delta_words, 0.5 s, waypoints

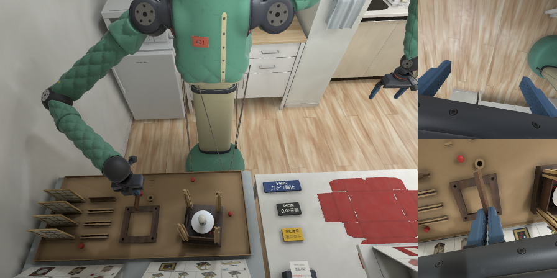R -331 891 359, 3 100 -1, 100 -2 6, 5. L 838 830 818, 0 100 0, -100 0 2, 110. Base. Camera 1146, -3 82 57, 100 3 0

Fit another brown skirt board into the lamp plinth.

R right 134 up 46 tipnear 1 ccw 37 close 5 L right 0 tipaway 0 B500500500
